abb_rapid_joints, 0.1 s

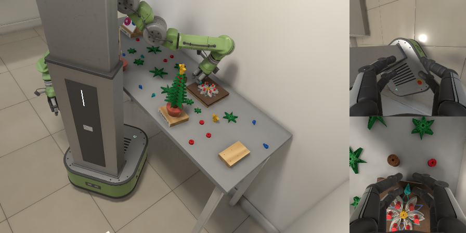R joints 77 -34 64 62 141 137 79, 195 -441 823, 15 31 -94, 91 -43 1, 20, tips 18 -18 147, 18 18 146, -18 18 147, -18 -18 147. L joints 101 -4 -8 50 135 62 -45, -30 273 519, -33 -26 -91, 54 74 -41, 50, tips 18 33 147, 18 -33 147, -18 -33 147, -18 33 147. Torso joints 764. Base. Camera -871 -473 1630, 68 7 -73, 24 -96 13
T_ROB_R: MoveAbsJ [76.6,-33.7,64.3,61.5,141.4,137.2,78.9], vmax, fine, tool0;
T_ROB_R: g_MoveTo 19.5;
T_ROB_R: Set_thumb [18.3,-17.8,146.5];
T_ROB_R: Set_index [18.4,17.7,146.3];
T_ROB_R: Set_middle [-18.4,17.8,146.7];
T_ROB_R: Set_ring [-18.4,-18.2,146.7];
T_ROB_L: MoveAbsJ [100.5,-4.5,-8.1,50.2,135.3,62.0,-44.9], vmax, fine, tool0;
T_ROB_L: g_MoveTo 50.1;
T_ROB_L: Set_thumb [18.4,33.1,146.6];
T_ROB_L: Set_index [18.4,-33.0,146.7];
T_ROB_L: Set_middle [-18.4,-33.0,146.7];
T_ROB_L: Set_ring [-18.4,32.8,146.7];
Set_torso [764.0];
Set_base [0.0,0.0,0.0];

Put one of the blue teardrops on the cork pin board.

T_ROB_R: MoveAbsJ [75.9,-36.0,62.1,67.0,144.2,135.8,88.0], vmax, fine, tool0;
T_ROB_R: g_MoveTo 20.2;
T_ROB_R: Set_thumb [18.3,-17.6,146.6];
T_ROB_R: Set_index [18.4,17.3,146.4];
T_ROB_R: Set_middle [-18.4,17.6,146.8];
T_ROB_R: Set_ring [-18.4,-18.0,146.8];
T_ROB_L: g_MoveTo 50.2;
T_ROB_L: Set_thumb [18.4,32.9,146.5];
T_ROB_L: Set_index [18.4,-33.3,146.7];
T_ROB_L: Set_middle [-18.4,-33.3,146.7];
T_ROB_L: Set_ring [-18.4,33.1,146.7];
Set_base [-0.1,0.0,0.0];
